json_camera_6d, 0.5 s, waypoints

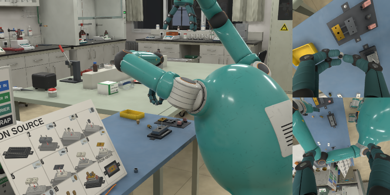R 140 -302 1445, -17 98 6, 75 16 -65, 126, tips 0 -75 146, 12 74 147, -12 74 147. L 53 36 1755, 1 97 24, 49 21 -85, 4, tips 0 12 129, 12 -11 131, -12 -7 130. Base. Camera 567, -1 -97 -24
{"right": {"position": [0.140, -0.302, 1.445], "rotation": [0.645, 0.068, 0.761, 0.745, 0.164, -0.646], "gripper": 0.126, "thumb": [0.000, -0.075, 0.146], "index": [0.012, 0.074, 0.147], "middle": [-0.012, 0.074, 0.147]}, "left": {"position": [0.053, 0.036, 1.755], "rotation": [0.871, -0.128, 0.475, 0.492, 0.209, -0.845], "gripper": 0.004, "thumb": [0.000, 0.012, 0.129], "index": [0.012, -0.011, 0.131], "middle": [-0.012, -0.007, 0.130]}, "base": [0.000, 0.000, 0.000]}

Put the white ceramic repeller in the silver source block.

{"right": {"position": [0.139, -0.302, 1.445], "rotation": [0.645, 0.068, 0.761, 0.745, 0.164, -0.646], "gripper": 0.126, "thumb": [0.000, -0.075, 0.146], "index": [0.012, 0.074, 0.147], "middle": [-0.012, 0.074, 0.147]}, "left": {"position": [0.053, 0.036, 1.755], "rotation": [0.869, -0.130, 0.477, 0.494, 0.208, -0.844], "gripper": 0.000, "thumb": [0.000, 0.009, 0.128], "index": [0.012, -0.005, 0.127], "middle": [-0.012, -0.005, 0.130]}, "base": [-0.021, -0.012, 0.066]}
